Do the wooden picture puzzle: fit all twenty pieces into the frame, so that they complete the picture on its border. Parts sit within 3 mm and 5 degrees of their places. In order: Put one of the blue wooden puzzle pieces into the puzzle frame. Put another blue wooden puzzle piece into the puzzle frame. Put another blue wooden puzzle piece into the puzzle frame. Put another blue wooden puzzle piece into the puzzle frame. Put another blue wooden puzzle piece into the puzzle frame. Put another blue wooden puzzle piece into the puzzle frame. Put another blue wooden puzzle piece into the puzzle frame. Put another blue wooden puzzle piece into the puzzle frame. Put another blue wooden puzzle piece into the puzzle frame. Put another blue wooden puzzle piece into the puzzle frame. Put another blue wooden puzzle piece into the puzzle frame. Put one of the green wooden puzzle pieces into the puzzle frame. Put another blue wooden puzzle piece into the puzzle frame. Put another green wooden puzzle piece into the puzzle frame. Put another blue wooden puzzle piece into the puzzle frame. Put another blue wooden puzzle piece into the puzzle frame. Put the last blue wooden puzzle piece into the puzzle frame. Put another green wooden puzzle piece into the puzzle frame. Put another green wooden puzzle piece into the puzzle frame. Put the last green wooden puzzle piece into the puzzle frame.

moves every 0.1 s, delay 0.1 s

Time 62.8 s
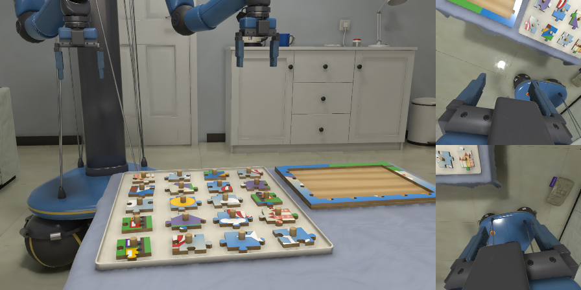C513 R407518520500600500405500470094e352481575 L529511536500600500405500470094e474475589

hold
B502505504
B508516514
B514530526
B518539533
B518539532
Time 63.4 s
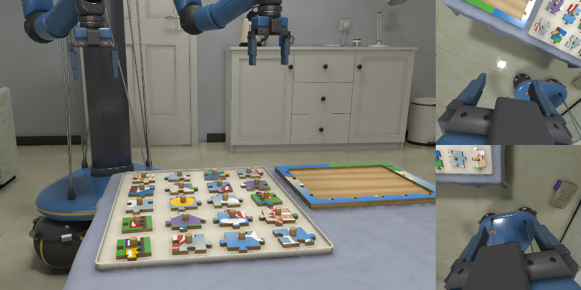C513 R425518520500600500407500463094e367481571 L546510544500600500407500463094e488475594

B514529525
B506513512
B504507508
B509515516
B517529528
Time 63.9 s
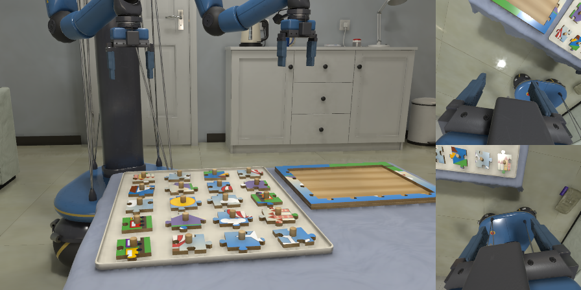C513 R443518521501600500410501457094e383481567 L562509554501600500410501457094e502475599

B521537534
B521537533
B516527523
B507512511
B505506508
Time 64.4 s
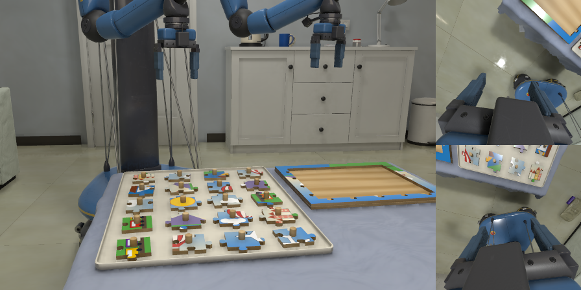C513 R473518523499600500414499448094e407481563 L588512567499600500414499448094e521475606

B512514517
B521526528
B526534533
B526533531
B519525524
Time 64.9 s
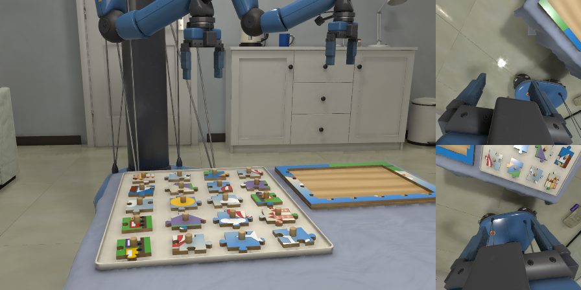C513 R499519526499600500420500440094e428481559 L609512581499600500420499440094e538475613

B508511512
B504505506
B510509512
B520519523
B527526530
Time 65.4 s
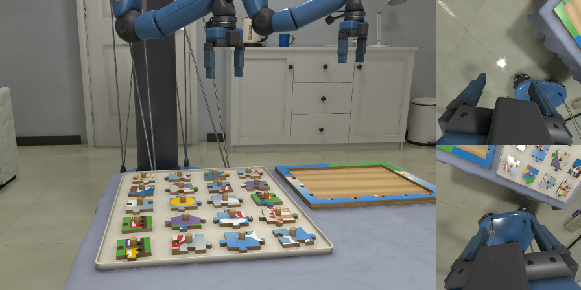C513 R511518528501600500424501436094e441481557 L617509589501600500424501436094e548475617

B529528530
B525524526
B516515517
B506506507
B504504506
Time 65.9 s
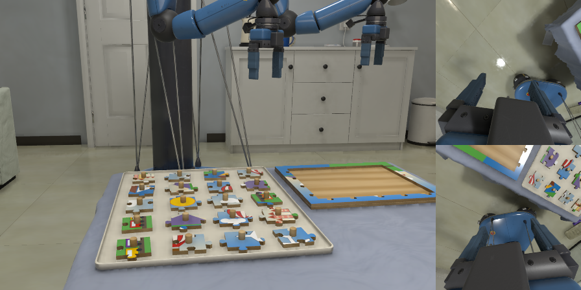C513 R535518531499600500429500430094e461481554 L636511601499600500429500430094e563475623

B512509514
B522517523
B529522527
B530523528
B525520524
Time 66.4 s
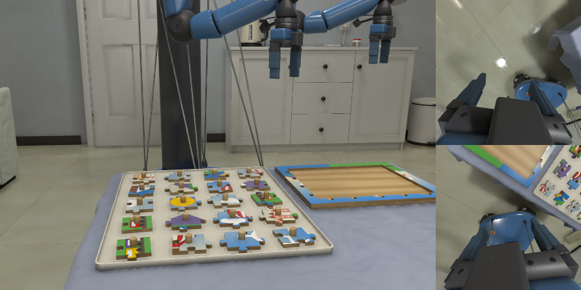C513 R556518534500600500435500424094e480481551 L651511612500600500435500424094e575475628

B517514517
B507506508
B504502505
B510505510
B520512518
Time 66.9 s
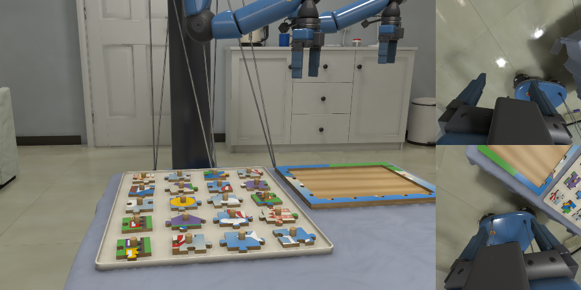C513 R566518537500600500439500421094e491481550 L657510619500600500439500421094e583475631

B527517524
B531519526
B529518525
B523515521
B515509514
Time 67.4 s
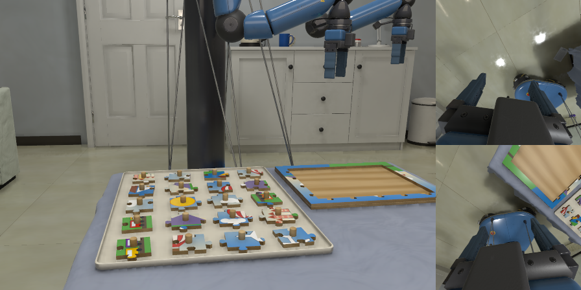C513 R591519542500600500446500416094e514481549 L675511632499600500446500416094e598475638

hold
hold
hold
hold
hold
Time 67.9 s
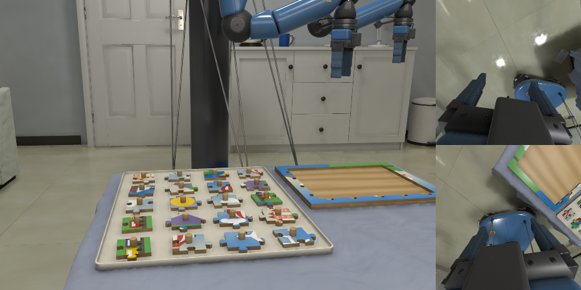C513 R592518542500600500447500415094e516481548 L675510633500600500447500415094e599475638

hold
hold
hold
hold
hold
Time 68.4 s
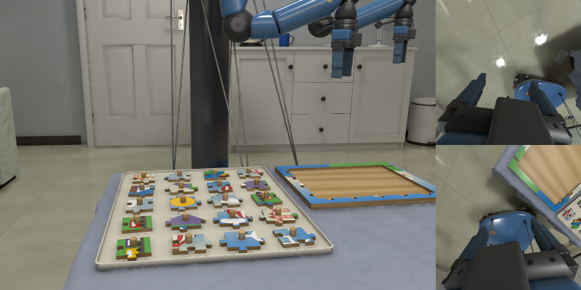C513 R593518542500600500447500415094e516481548 L675511633500600500447500415094e599475638

R495497491500497500468
R489495480500494500500
R481496467500491500500
R474498455500487500500
R470500449500485500500
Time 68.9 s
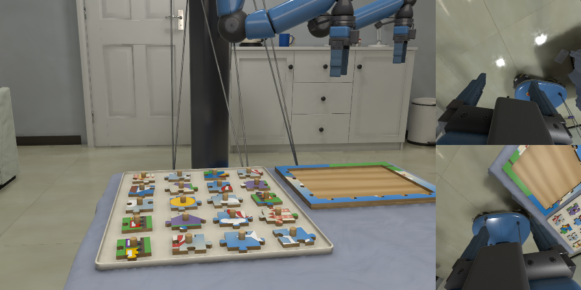C513 R586517531500600501457501410083e513481548 L675511633500600500447500415094e599475638

R469500446499485500500
R469500445499484500500
R469500444499484500500
R468500444499484501500
R468500444498484501500
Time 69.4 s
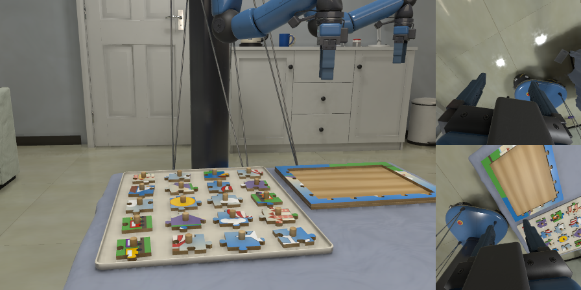C513 R567517498500600501489501401062e509481547 L675511633500600500447500415094e599475638

R468500444498484500500
R468500443499484500500
R468499443499484501500
R469499444499483501500
R469500444499483501500
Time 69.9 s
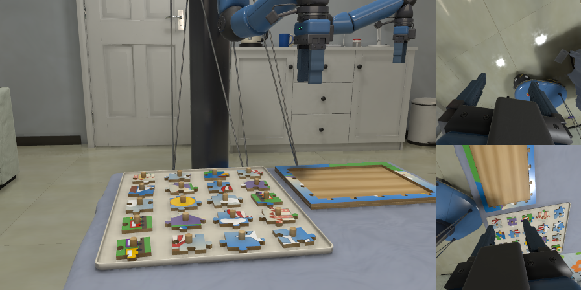C513 R551517470501600501517501401062e513481539 L675511633500600500447500415094e599475638

R468500444499484501500
R468499443499484500500
R469499443499484500500
R469499444499484501500
R468499444499484501500
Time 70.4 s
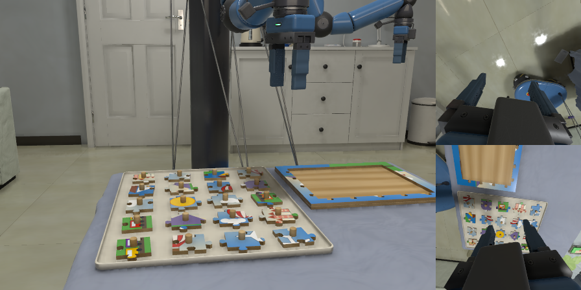C513 R532517437500600501549501413062e515474513 L675511633500600500447500415094e599475638

R468499443499484500500
R469499444499484500500
R470499446499484500500
R472498450499486500500
R479498461499489500500
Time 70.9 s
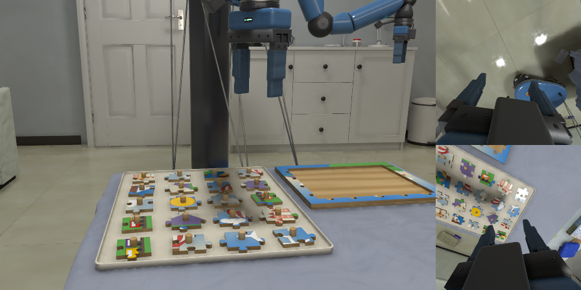C513 R515517407501600501572500431062e510457487 L675511633500600500447500415094e599475638

R487498474499493501500
R494499487499497501500
R499499495499499500500
hold
R500499500
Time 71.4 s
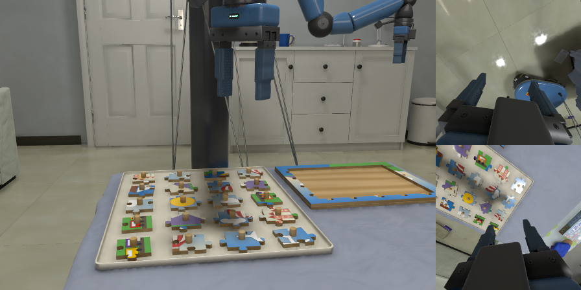C513 R511517400500600500577500436062e509449479 L675511633500600500447500415094e599475638

hold
hold
hold
R500502500 L500502500
R500507500e500508500 L500507500e500508500
R500512500e500515500 L499512500e500514500
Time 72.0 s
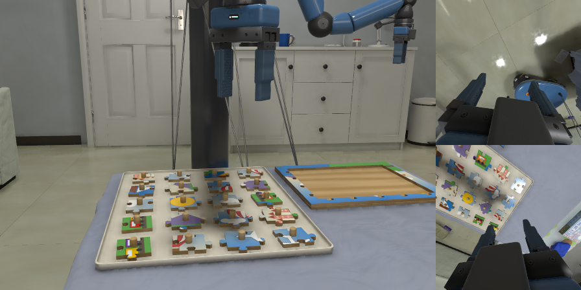C513 R511518400500600500577500436062e509451480 L675512633500600500447500415094e599476638

R500517500e500519500 L500516500e500518500
R500521500e500519500 L500521500e500520500
R500525500e500520499 L500525500e499521500
R500524500e500520499 L500524500e499521500
R500522500e500520500 L500522500e499521500
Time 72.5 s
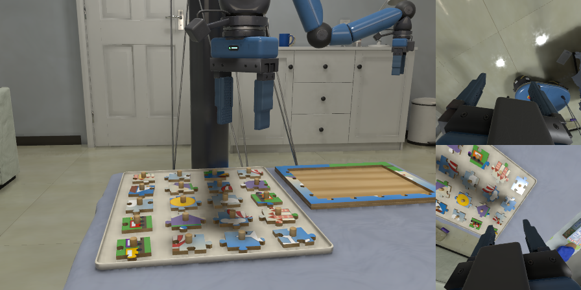C513 R511531400500600500577500436062e509461479 L675524633500600500447500415094e598487638

R500520500e500520500 L500521500e500520500
R500518500e500520500 L500519500e500520500
R500518500e500520500 L500519501e500520500
R500520500e500520500 L500519501e500520500
R500519500e500521500 L500519500e500520500
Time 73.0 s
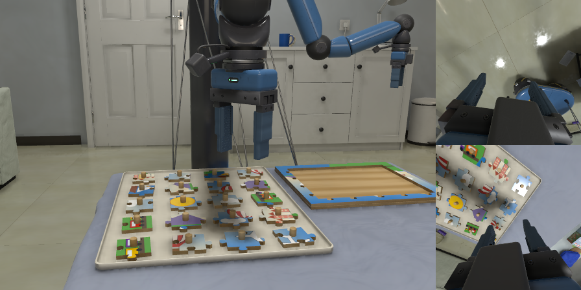C513 R511542400500600500577500436062e509473479 L675536633500600500447500415094e598498638

R500519500e500521500 L500519500e500520500
R500520500e500520500 L500520500e500520500
R500521500e500520500 L500521500e499520500
R500519500e500520500 L499519500e500520500
R500520500e500520500 L499519500e500520500
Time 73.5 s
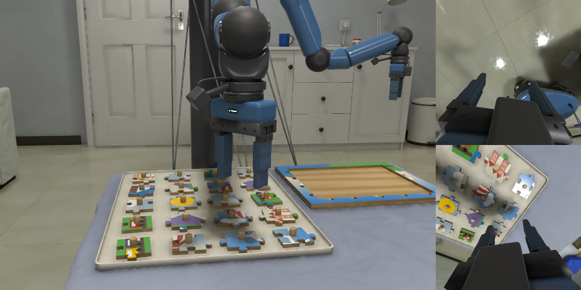C513 R511553400500600500577500436062e509484479 L675547633500600500447500415094e598510638

R500519500e500521500 L500520500e500520500
R500519500e500521501 L500520500e500520500
R500519500e500521501 L500519500e500520500
R500520500e500521500 L500519500e500520500
R500520500e500521500 L500520500e500520500
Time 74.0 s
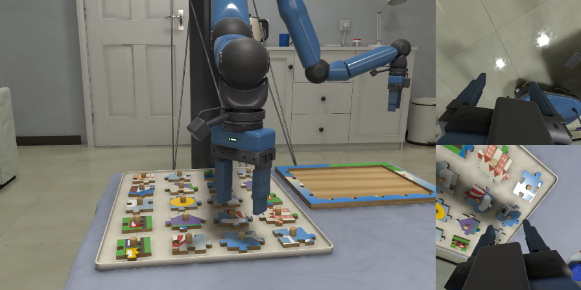C513 R511565400500600500577500436062e509495479 L675558633500600500447500415094e598521638

R500517500e500521501 L500517500e501520500
R500512500e500520501 L500513500e502518500
R500508500e500513501 L500507500e501512500
hold
hold
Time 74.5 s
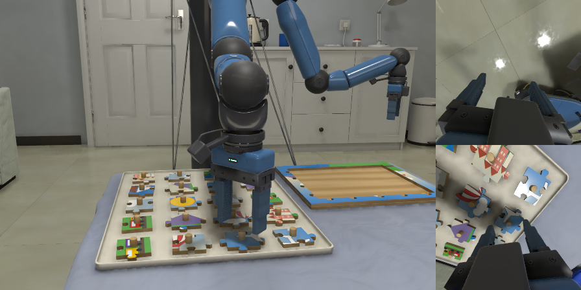C513 R511571400500600500577500436062e509504480 L675564633500600500447500415094e599529638

L500501501
hold
L500501500
R500502500500500500460
R500508501500500500460
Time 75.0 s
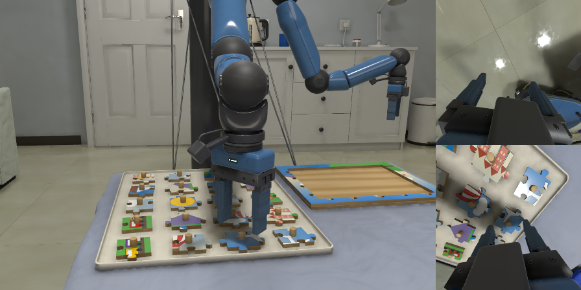C513 R511571400500600500577500436062e509503480 L675564633500600500447500415094e599529638

R501514501500500500460
R501513501
R500507500500500500460
R500503500500500500464
hold
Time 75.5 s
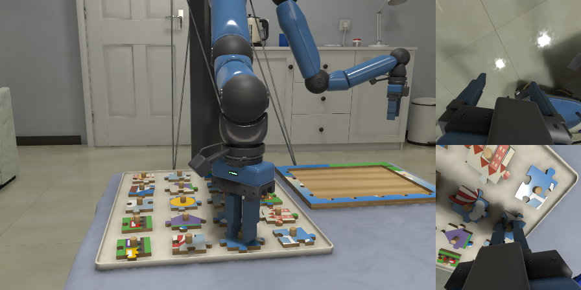C513 R511576400500600500577500436020e509502479 L675565633500600500447500415094e599529638

hold
hold
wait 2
R500492500
R501484501
R506482507
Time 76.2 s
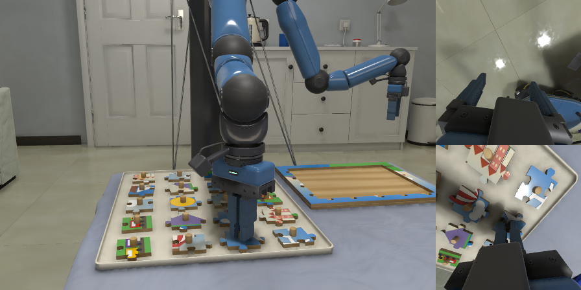C513 R511574400500600500577500436010e509504480 L675565633500600500447500415094e599529638

R514484515500499500500
R524489525
R532493534
R538496540500499500500
R540497542
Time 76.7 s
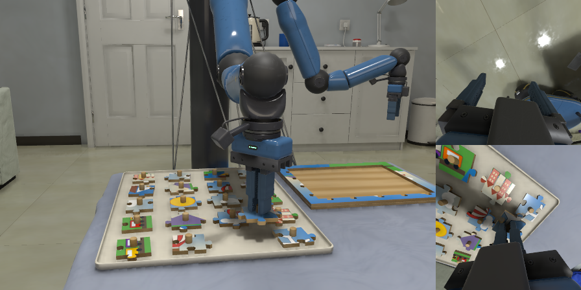C513 R524567413500600499578500437010e515517495 L675565633500600500447500415094e599529638

R540499543501499500500
R540501543
R540502542501499500500
R540503542
R539504541500499499500
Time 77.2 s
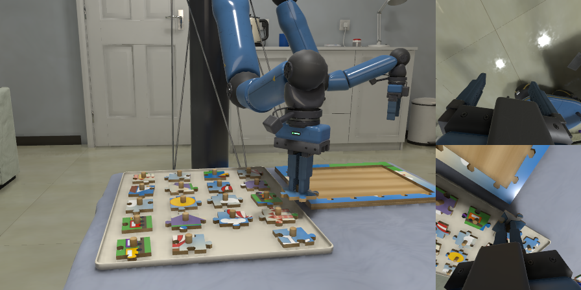C513 R544567434499600500579500438010e520525509 L675565633500600500447500415094e599529638

R536505538500498499500
R527506529
R518505518
R509503509
hold
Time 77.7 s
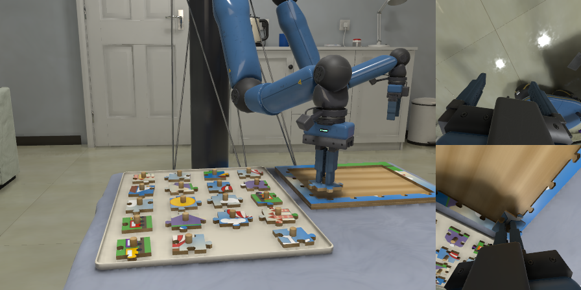C513 R561570452500600500580500440010e523530521 L675565633500600500447500415094e599529638

hold
hold
hold
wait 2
R499504501
R499509501
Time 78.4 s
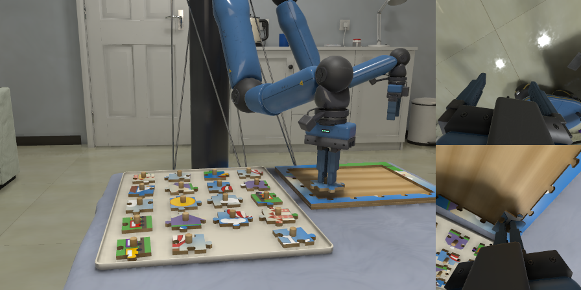C513 R561570453500600500580500440010e523530521 L675565633500600500447500415094e599529638

R499509501
R500507500
R500505500
R500503500
R500502501
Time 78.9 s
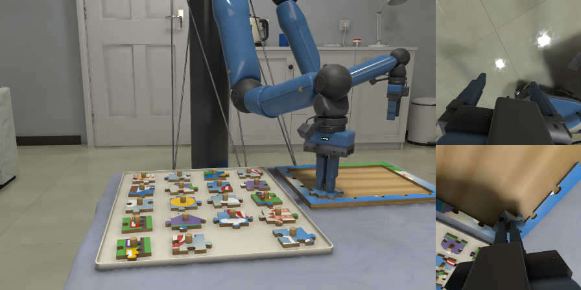C513 R561574453500600500580500440010e522530521 L675565633500600500447500415094e599529638

hold
hold
hold
R499502500
R499505499
hold
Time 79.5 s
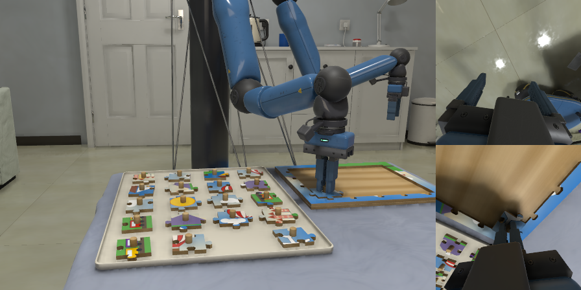C513 R561576453500600500580500440010e522530522 L675565633500600500447500415094e599529638

hold
R500500500
hold
R500500500500500500510
hold
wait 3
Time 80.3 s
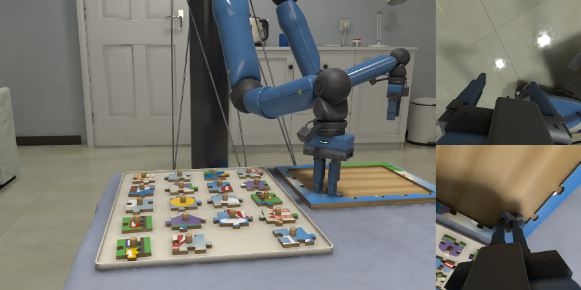C513 R561576453500600500580500440020e522530522 L675565633500600500447500415094e599529638

hold
R500494500500509500540
R499488500500519500540
R494486499500531500527
R487488498500542500500
R478491497500549500500
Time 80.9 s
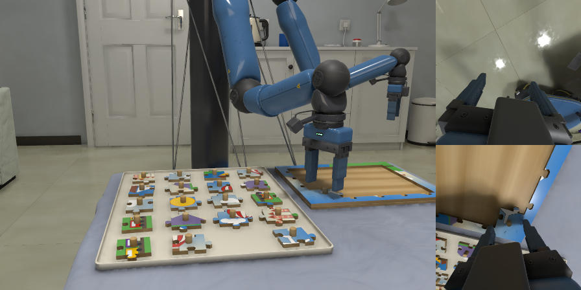C513 R559571453500600500553500415062e522530521 L675565633500600500447500415094e599529638

R469494495500552500500
R464496494500552500500
R463496494501552500500
R462498494501552500500
R462499494500553500500
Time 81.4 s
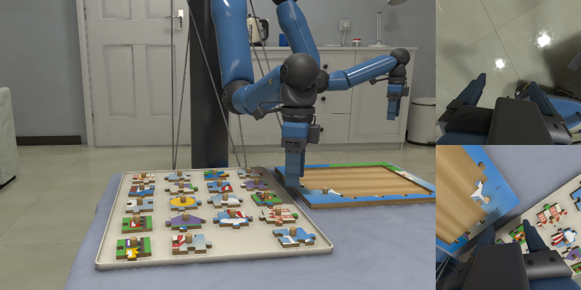C513 R541568450500600500457500410062e516531522 L675565633500600500447500415094e599529638

R462500494500553501500
R462500494500552501500
R463501494500552500500
R463503494500552500500
R464504495500550501500
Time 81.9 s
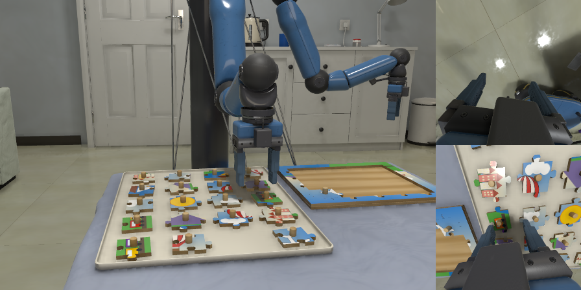C513 R517569446501600500400501499062e509532523 L675565633500600500447500415094e599529638

R467504495500546501500
R475504495500535500500
R483504497500523500500
R492502499500512500500
hold
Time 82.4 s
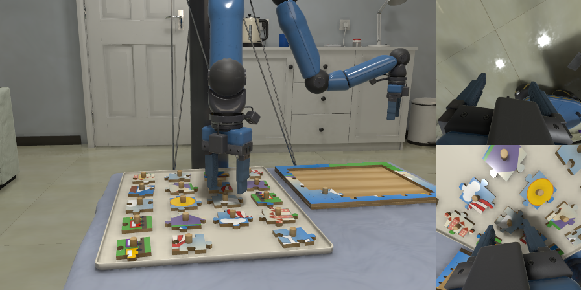C513 R505571444501600500416500554062e506531522 L675565633500600500447500415094e599529638

hold
hold
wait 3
R499507500500500500460
R499514500500500500460
R499513500500500500460
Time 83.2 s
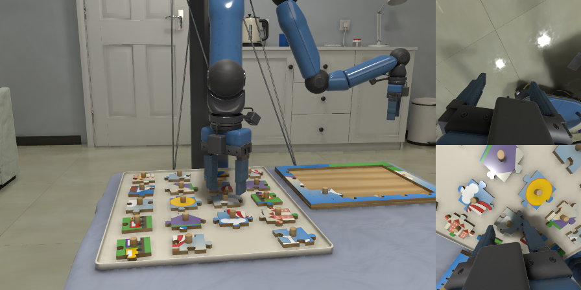C513 R505573444500600500416500554062e506532522 L675565633500600500447500415094e599529638

R500508500
hold
R500500500500500500460
R500500500500500500467
hold
